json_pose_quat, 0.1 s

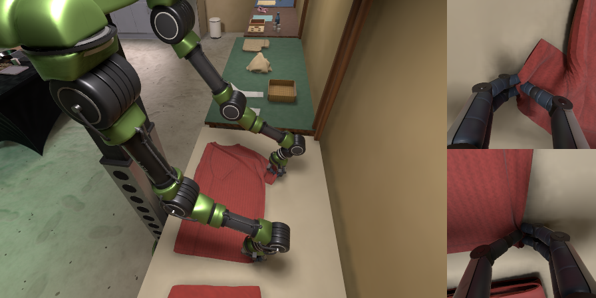R 431 -253 816, 2 0 -100, 100 -1 2, 0, tips 0 -7 142, 12 7 145, -12 7 144. L 515 182 817, 2 0 -100, -100 0 -2, 0, tips 0 6 142, 12 -7 144, -12 -8 145. Base. Camera 399 -549 1748, -15 68 -72, 98 17 -5
{"right": {"position": [0.431, -0.253, 0.816], "rotation": [0.006, 0.709, 0.705, 0.008], "gripper": 0.000, "thumb": [0.000, -0.007, 0.142], "index": [0.012, 0.007, 0.145], "middle": [-0.012, 0.007, 0.144]}, "left": {"position": [0.515, 0.182, 0.817], "rotation": [0.008, -0.706, 0.708, -0.008], "gripper": 0.000, "thumb": [0.000, 0.006, 0.142], "index": [0.012, -0.007, 0.144], "middle": [-0.012, -0.008, 0.145]}, "base": [0.000, 0.000, 0.000]}

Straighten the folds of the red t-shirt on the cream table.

{"right": {"position": [0.430, -0.253, 0.815], "thumb": [0.000, 0.008, 0.134], "index": [0.012, -0.006, 0.139], "middle": [-0.012, -0.006, 0.138]}, "left": {"position": [0.517, 0.187, 0.820], "rotation": [0.013, -0.706, 0.708, -0.015], "thumb": [0.000, -0.008, 0.134], "index": [0.012, 0.004, 0.139], "middle": [-0.012, 0.004, 0.139]}}
